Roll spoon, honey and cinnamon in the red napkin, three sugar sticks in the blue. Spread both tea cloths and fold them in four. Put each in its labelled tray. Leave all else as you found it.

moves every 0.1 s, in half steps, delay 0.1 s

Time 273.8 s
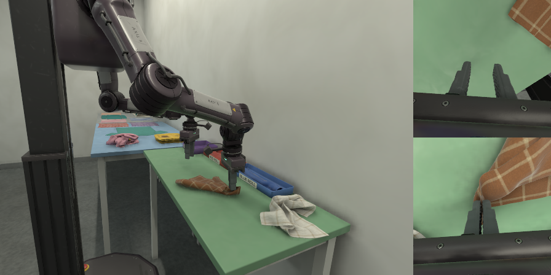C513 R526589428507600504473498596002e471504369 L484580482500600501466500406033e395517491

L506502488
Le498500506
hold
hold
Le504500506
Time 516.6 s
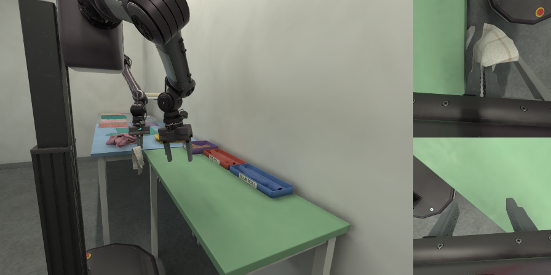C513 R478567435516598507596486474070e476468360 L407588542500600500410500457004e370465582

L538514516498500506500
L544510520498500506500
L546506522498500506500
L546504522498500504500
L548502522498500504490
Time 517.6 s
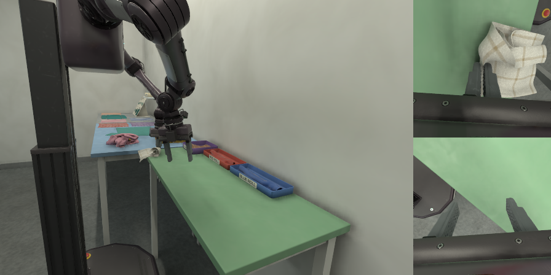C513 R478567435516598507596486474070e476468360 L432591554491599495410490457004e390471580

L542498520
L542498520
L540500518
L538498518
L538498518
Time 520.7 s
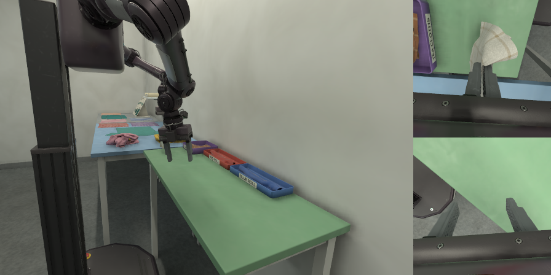C513 R478567435516598507596486474070e476468359 L439558555503600501410503457004e378456585

L460492476502500496500
L474496484
hold
hold
hold
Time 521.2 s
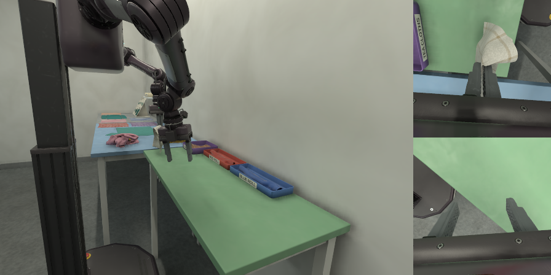C513 R478567435516598507596486474070e476468360 L434557551504600502410505457004e374455585

hold
hold
hold
hold
hold
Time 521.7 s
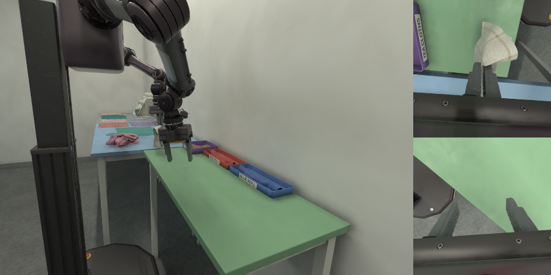C513 R478567435516598507596486474070e476468360 L434557551504600502410505457004e374455585

hold
hold
hold
hold
hold
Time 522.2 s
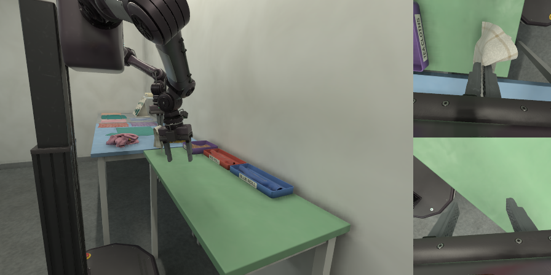C513 R478567435516598507596486474070e476468360 L434557551504600502410505457004e374455585

hold
hold
L476498490512500504500
L454498484522500510500
L448498480526498512500
L448498480528498512500e568514494
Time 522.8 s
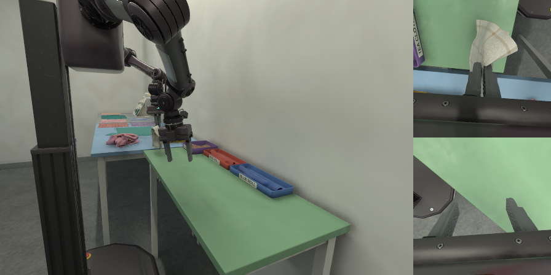C513 R478567435516598507596486474070e476468360 L428557549500599512410505457004e378458585

L450498480528498512500e590508490
L452496480526498512500e614494482
L450498480522498512500e624478474
L448498482520498510500e624476460
L446498482518498510500e620482444
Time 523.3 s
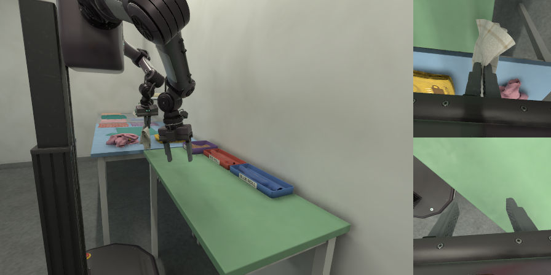C513 R478567435516598507596486474070e476468360 L414556544489593535410505457004e408455579

L446500482518498510500e616492432
L446502482518498508500e608504418
L450502482516500508500e588514416
L468500488510500506500e550510446
hold
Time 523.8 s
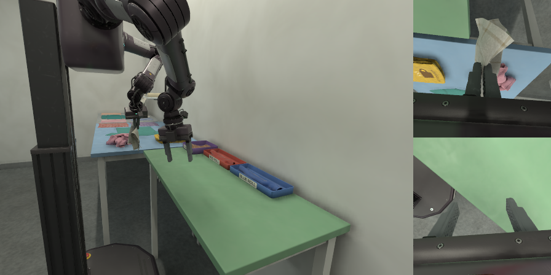C513 R478567435516598508596486474070e476468360 L401557539482585549409505458004e433456560

hold
hold
hold
hold
L498500498
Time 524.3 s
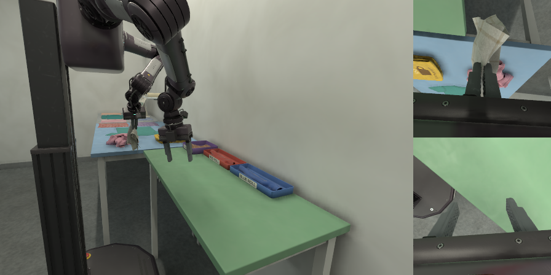C513 R478567435516598507596486474070e476468360 L400557539481585550410505457004e433456560

hold
L498500500
hold
hold
hold
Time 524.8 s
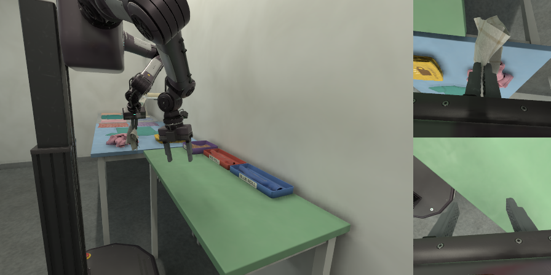C513 R478567435516598508596486474070e476468360 L400557539481585550410505457004e433456560

hold
hold
hold
hold
hold
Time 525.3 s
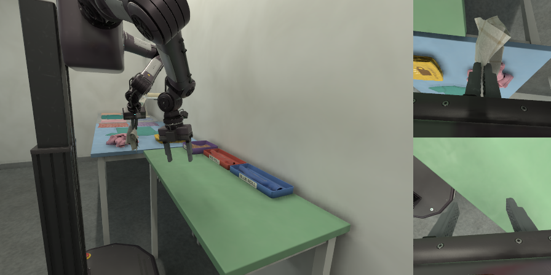C513 R478567435516598508596486474070e476468360 L400557539481585550410505457004e433456560

hold
hold
hold
hold
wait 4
L498516496490500496500e492486514
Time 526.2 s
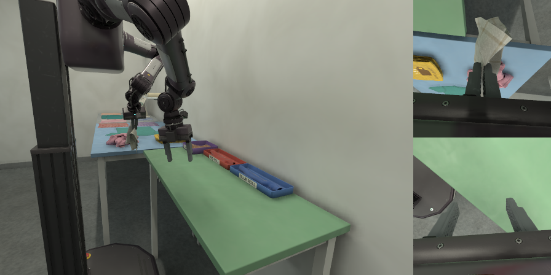C513 R478567435516598508596486474070e476468360 L400557539481585550410505457004e433456560

L500534492478500492500
L502540492474500490500e436490566
L502538494474502490500e414498572
L502536496482502492500e424510556
L500536498490500496500e446520532
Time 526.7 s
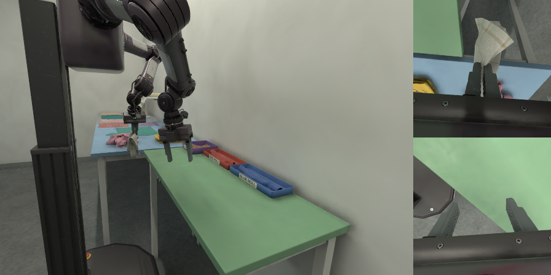C513 R478567435516598507596486474070e476468359 L401567537488594532410503457004e418456573

L500536498e456530520
L500534498496500500500e458528516
L500534498494500500500e458524514
L500536498494500500500e462524512
L500536500494500500500e464524508
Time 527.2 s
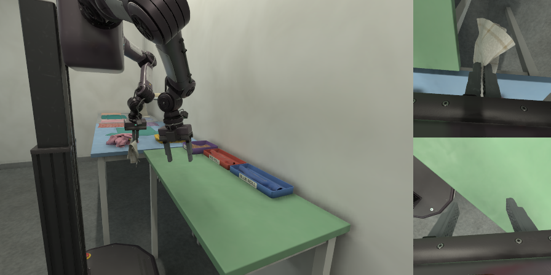C513 R478567435516598508596487474070e476468360 L402577537488595527410501457004e406464577

L500532500e470522506
L500518498498500498500e480512504
L500506498
hold
hold
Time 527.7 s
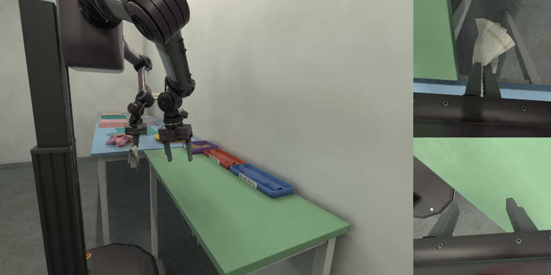C513 R478567435516598507596486474070e476468360 L402582537488596525410500457004e402467578

hold
hold
hold
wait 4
L502510502494500506500e490504502
L506520504490500514500e484512502
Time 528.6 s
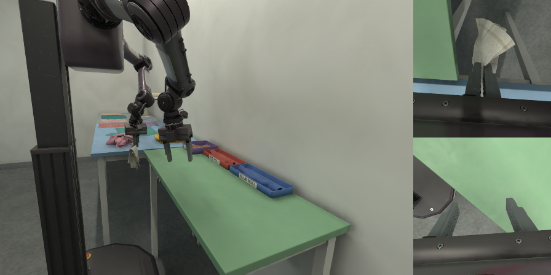C513 R478567435516598507596486474070e476468360 L402582537488596524410499457004e401467578

L508522506490500516500e486516500
L510520508490500514500e490514498
L510518508490500514500e500510496
L512514508490500514500
L514510506492498510500
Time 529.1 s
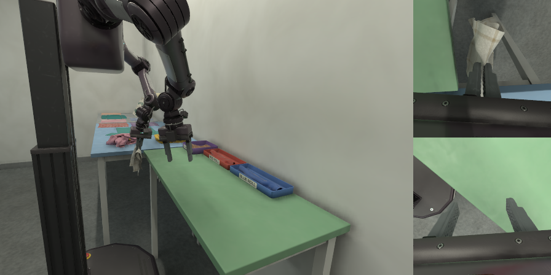C513 R478567435516598507596486474070e476468360 L405588539474595515411482458004e400470577

L518508508494498504500
L518508510494500502500
L520506512494500502500
L520506512496500502500
L522504512496498504500
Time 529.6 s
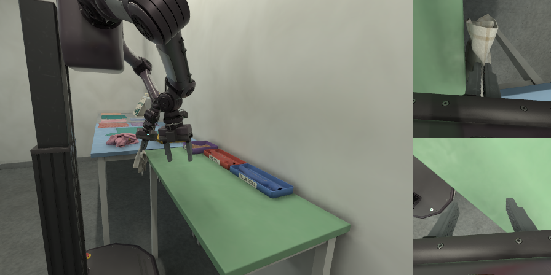C513 R478567435516598507596486474070e476468360 L411590542470595509412476459004e401471577

L522502512496498504500
L522502512496500502500
L522502512496500500500
L522500514496498496500
L528500516496498494500
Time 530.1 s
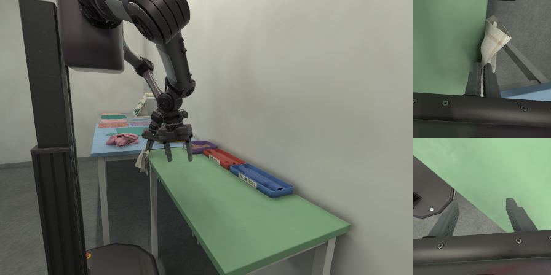C513 R478567435516598508596486474070e476468360 L416591545467594504413471459004e403470576

L532500518498498492500
L530500518498498492500
L524500514496498494500
L524500512
L522500512498498496500
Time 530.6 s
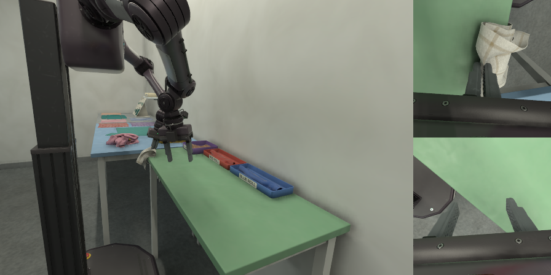C513 R478567435516598507596486474070e476468360 L424591549472596500413474459004e403469577

L522500512496498496500
L524500514496498496500
L526500512498500494500e510494498
L526500512498500492500
L526500514500500494500
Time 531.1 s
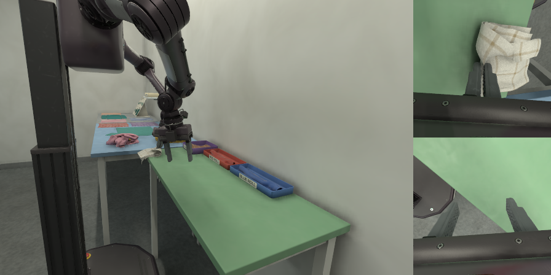C513 R478567435516598507596486474070e476468360 L431591553476597497412477459004e404468577

L526500514500500494500
L526500512500500492500
L526500514500498492500
L526500516500498494500
L526498514500500494500
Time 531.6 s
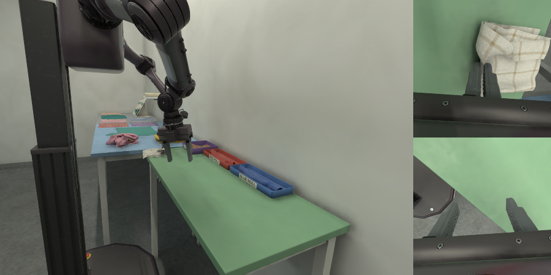C513 R478567435516598507596486474070e476468360 L439591557481598496411482458004e405468576

L526498512500500494500
L526498512498500492500
L526498514500500492500
L526498514500498494500
L528498512500498494500
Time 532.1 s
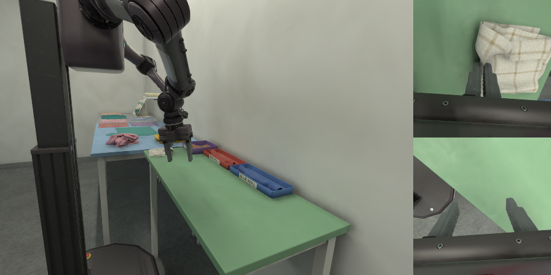C513 R478567435516598507596486474070e476468359 L446591561487599496410487458004e406468576

L526498510500500494500
L516498506
L504498502500500498500
hold
hold
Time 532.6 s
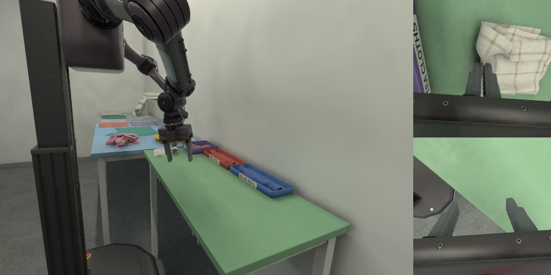C513 R478567435516598507596486474070e476468359 L451591563490599495410489457004e407468576

hold
L498500500
L498500500498500504500
L498498500492500514500
L500496500490500522500
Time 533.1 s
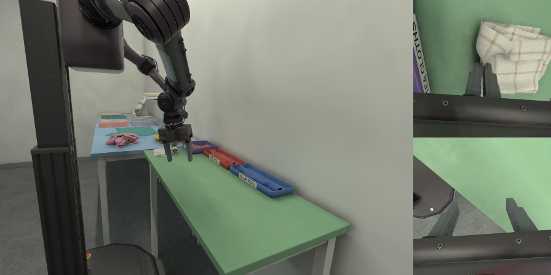C513 R478567435516598507596486474070e476468359 L451591563485599493411484458004e410468574

L500494498490500526500
L500494498492500520510
L502496500496500508507
L500496502498500502517
L500498502
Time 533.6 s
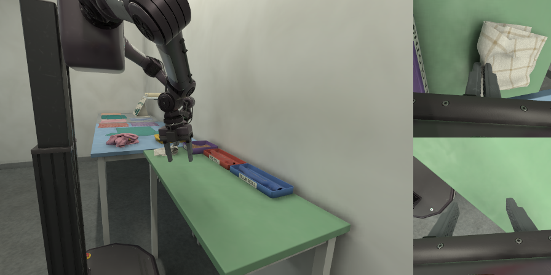C513 R478567435516598508596486474070e476467359 L452590563472595486414469459009e418471567

L502498502500500500521
L502498502
L504496502
L502494502
L502490502502500498500
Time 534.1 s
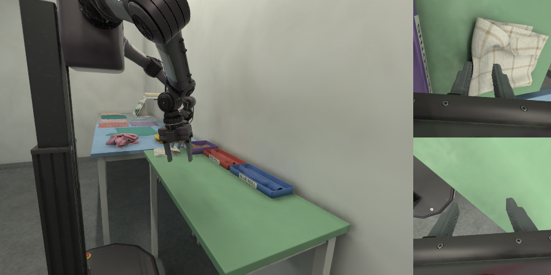C513 R478567435516598507596486474070e476468359 L453589564472595486414469459030e419471567

L502484502504500494500
L502478500504500492503e488478520
L502474502502500492500e488476520
L502474502502500494500
L502476502504500492500
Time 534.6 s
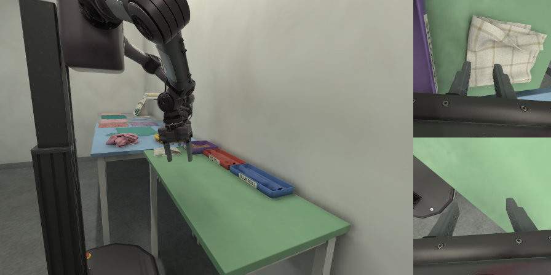C513 R478567435516598507596486474070e476468359 L454584564478597489412475459033e415466572

L494482498504500492500
L484486494504500490500
L470488490506500488503
L456488484506500486500
L448490480506500488500
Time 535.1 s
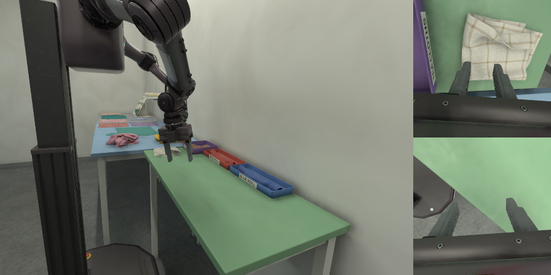C513 R478567435516598508596486474070e476468359 L449580562488599494410486458033e403461579

L448494482506500488500
L454498482504500490500
L460500484502500492500
L464504486502500494500
L468508488502500496500
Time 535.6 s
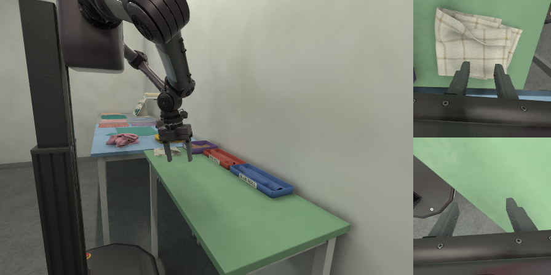C513 R478567435516598507596486474070e476468359 L437580558496600498410496457036e390460583

L470510488502500496500e486500502
L470512488502500496500e486500502
L480510490502500496500e490500502
hold
L498500500
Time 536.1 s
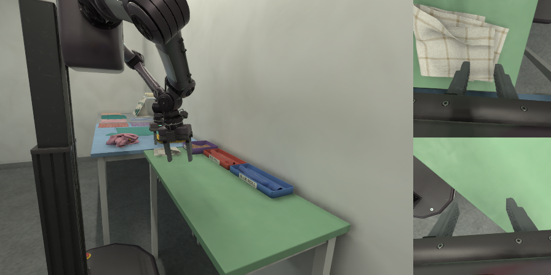C513 R478567435516598507596486474070e476468360 L431583555500600500410500457036e386460584

hold
hold
L498510502500502498500
L496522506
L496528506502502496500
L498526506502504496500
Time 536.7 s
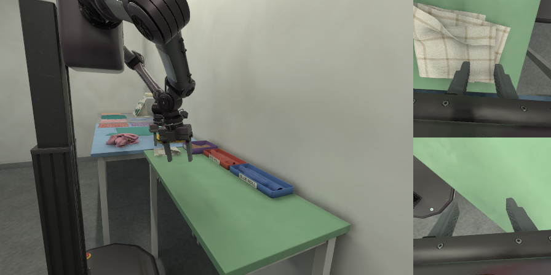C513 R478567435516598507596486474070e476468360 L431586557501600500409501458036e387462583

L498526506
L498524506502502498500
L498518502
L498512500
L498510498
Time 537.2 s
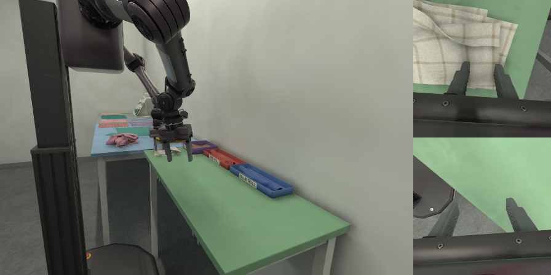C513 R478567435516598507596486474070e476468359 L431593558503600502408503460036e388465582

L500510500
L500510500
L498508498
L498504498
hold
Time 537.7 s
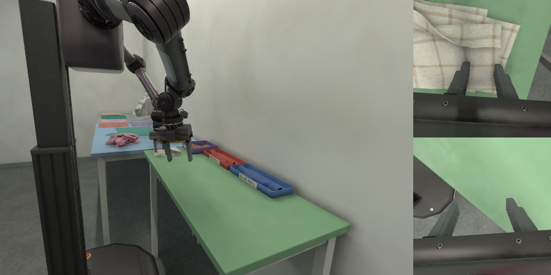C513 R478567435516598507596486474070e476468360 L431595558503600502408503460036e389466582

hold
hold
hold
hold
hold
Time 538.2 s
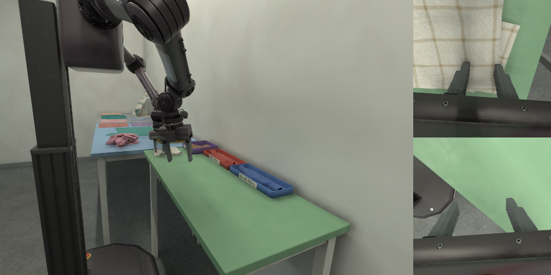C513 R478567435516598507596486474070e476468360 L431595558503600502408503460036e389466582

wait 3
L500504500498500500496
L500504500498500500493
L502504500500500498493
L502504500500500498494
L502504500500500500500
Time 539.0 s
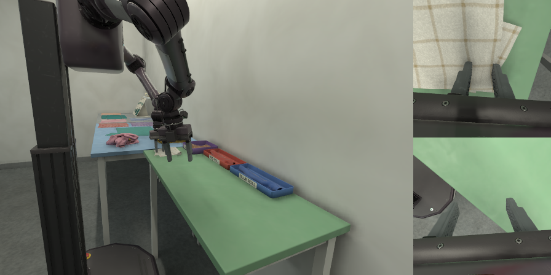C513 R478567435516598508596486474070e476468360 L431595558503600501408504460029e389466582

L502504502500500500493
L502504502
L502504502500500500490
L500506502
L500506502500500500495
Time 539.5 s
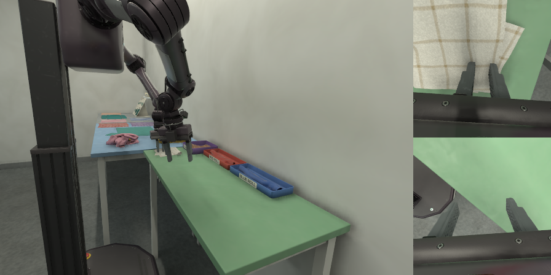C513 R478567435516598507596486474070e476468360 L432595558503600501408503460020e390466582

L502504502
L500504500500500500496
L502506502
L500506502500500500497
L502506502
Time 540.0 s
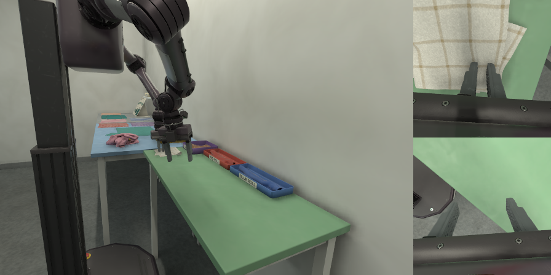C513 R478567435516598508596486474070e476468360 L433595559503600501408504460011e390466581

L502506502500500500497
hold
L502506502
L504506502
hold
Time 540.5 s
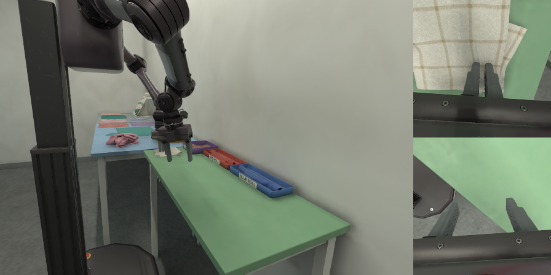C513 R478567435516598508596486474070e476468360 L434595559503600501408503461007e391466581

L502506502
hold
hold
hold
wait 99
L496496502500500502497
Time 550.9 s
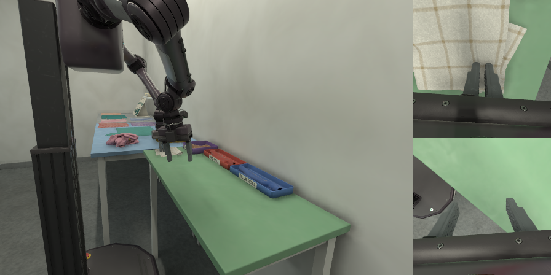C513 R478567435516598508596486474070e476468360 L434595559503600501408503461007e391466581

L492488500498500504500
L492482500498500504503
L496478498498498502500
L500478494500486502500
L506478492500474500500e506490502
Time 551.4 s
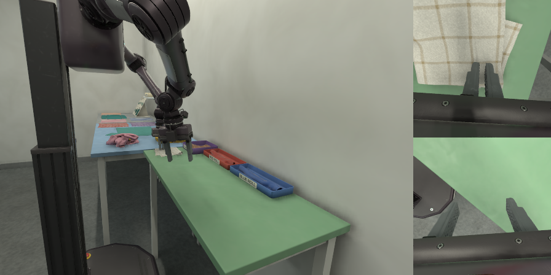C513 R478567435516598507596486474070e476468359 L434590559500600500410500456008e389464582

L512478486500470500500e508494500
L518480484500470500500
L518486482500472500500
L520490482500470500503
L520494484500468500503
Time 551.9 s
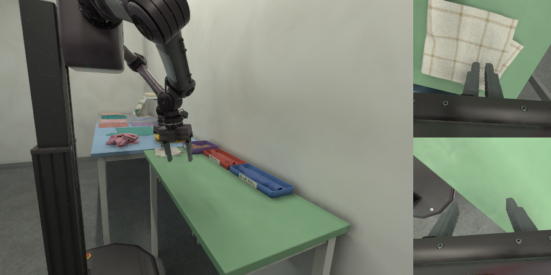C513 R478567435516598507596486474070e476468360 L438586555500600500426500433008e391464582

L518498486500468500492
L518504484500468500500
L518506486500468500500
L520508486500468500500
L518512486500468500500
